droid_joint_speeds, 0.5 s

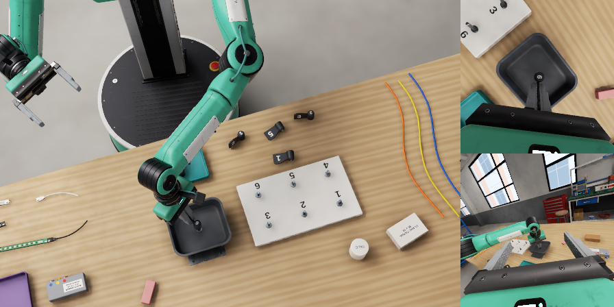R joints 23 18 5 137 -126 71 0, 550 -187 329, 77 63 -7, 62 -77 -10, 110. L joints 76 5 -74 50 -128 92 92, 790 73 66, 20 23 -95, 76 -65 1, 3. Torso joints 645. Camera 1344 182 1599, -43 1 -90, 14 99 -5

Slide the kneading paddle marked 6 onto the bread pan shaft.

[0.00, 0.00, 0.00, 0.00, 0.00, 0.00, 0.00, 0.00, -0.01, 0.00, -0.01, -0.01, -0.01, -0.02, 0.00, 1.00, 0.000]
